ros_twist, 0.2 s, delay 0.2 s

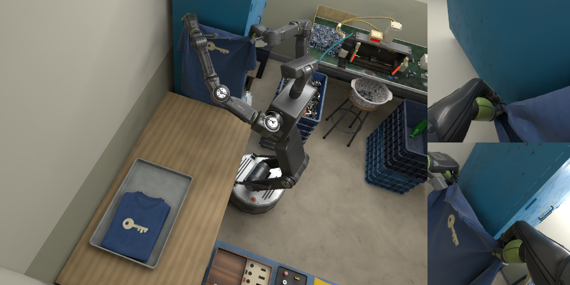R 397 -82 1443, 35 -23 -91, 77 -48 42, 0, tips 15 41 125, 22 53 126, 3 47 125, -12 47 121, -28 49 109. L 742 34 1445, 68 -46 -57, -47 32 -82, 0, tips 12 -43 124, 22 -49 125, 3 -52 126, -12 -47 122, -28 -48 109. Base. Camera -153 1213 2490, 25 -48 -84, -81 -58 9

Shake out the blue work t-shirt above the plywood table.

right_twist: {linear: {x: 0.001, y: -0.004, z: 0.000}, angular: {x: 0.00, y: 0.00, z: 0.00}}
right_gripper: {position: 0.000}
right_thumb: {thumb_x: 0.000, thumb_y: 0.000, thumb_z: 0.000}
right_index: {index_x: 0.000, index_y: 0.000, index_z: 0.000}
right_middle: {middle_x: 0.000, middle_y: 0.000, middle_z: 0.000}
right_ring: {ring_x: 0.000, ring_y: 0.000, ring_z: 0.000}
right_little: {little_x: 0.000, little_y: 0.000, little_z: 0.000}
left_twist: {linear: {x: 0.001, y: -0.004, z: 0.000}, angular: {x: 0.00, y: 0.00, z: 0.00}}
left_gripper: {position: 0.000}
left_thumb: {thumb_x: 0.000, thumb_y: 0.000, thumb_z: 0.000}
left_index: {index_x: 0.000, index_y: 0.000, index_z: 0.000}
left_middle: {middle_x: 0.000, middle_y: 0.000, middle_z: 0.000}
left_ring: {ring_x: 0.000, ring_y: 0.000, ring_z: 0.000}
left_little: {little_x: 0.000, little_y: 0.000, little_z: 0.000}
cmd_vel: {linear: {x: 0.000, y: 0.000}, angular: {z: 0.00}}
